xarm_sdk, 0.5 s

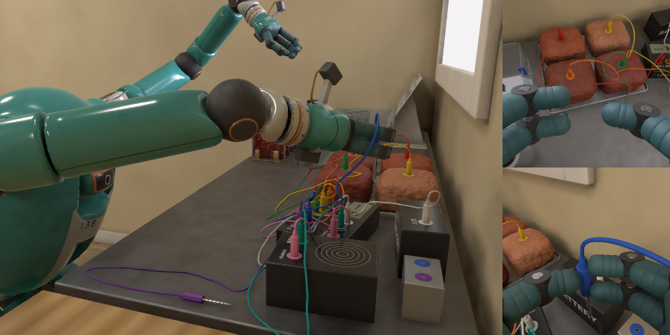R 747 -282 227, 77 58 -25, 60 -80 -2, 5, tips 0 -12 130, 12 9 130, -12 10 131. L 596 293 349, 66 -35 -66, -48 -88 0, 22, tips 0 20 130, 12 -20 131, -12 -19 130. Base. Camera 652 -892 346, -14 96 -26, 99 14 -1
right.set_servo_cartesian([747.2, -282.0, 227.1, -174.4, -75.3, 31.1])
right.set_gripper_position(34)
right.move_thumb(0.0, -12.3, 130.0)
right.move_index(11.5, 9.2, 130.4)
right.move_middle(-11.5, 10.3, 131.4)
left.set_servo_cartesian([595.7, 292.8, 348.6, -179.7, -48.5, -28.7])
left.set_gripper_position(150)
left.move_thumb(0.0, 20.1, 129.6)
left.move_index(11.5, -19.5, 131.0)
left.move_middle(-11.5, -19.1, 130.1)
base.move(0.0, 0.0, 0.0)

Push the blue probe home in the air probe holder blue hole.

right.set_servo_cartesian([747.4, -281.7, 227.1, -174.4, -75.3, 31.2])
right.set_gripper_position(0)
right.move_thumb(0.0, 2.8, 119.8)
right.move_index(11.5, -3.1, 122.9)
right.move_middle(-11.5, -4.5, 122.3)
left.set_servo_cartesian([596.0, 293.2, 348.4, -179.7, -48.5, -28.7])
left.set_gripper_position(149)
left.move_thumb(0.0, 19.9, 129.5)
left.move_index(11.5, -20.0, 130.2)
left.move_middle(-11.5, -19.0, 130.1)
base.move(-13.8, -87.4, 4.4)
